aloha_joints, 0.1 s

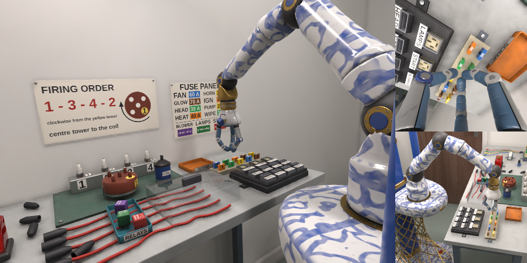R joints -1 36 16 90 -12 56 1, 556 105 88, -1 -1 -100, 94 34 -1, 7, tips 0 -16 144, 8 5 142, -8 5 142. Torso joints 542. Base. Camera -212 417 304, 96 -24 -17, -25 -97 -6
[-0.015, 0.630, 0.282, 1.572, -0.212, 0.977, 0.021, 0.05, 0.000, -0.016, 0.144, 0.008, 0.005, 0.142, -0.008, 0.005, 0.142, 0.542, 0.000, 0.000, 0.000]

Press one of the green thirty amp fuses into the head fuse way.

[-0.014, 0.633, 0.280, 1.580, -0.214, 0.963, 0.020, 0.16, 0.000, -0.020, 0.146, 0.017, 0.010, 0.147, -0.017, 0.010, 0.147, 0.542, 0.000, 0.000, 0.000]
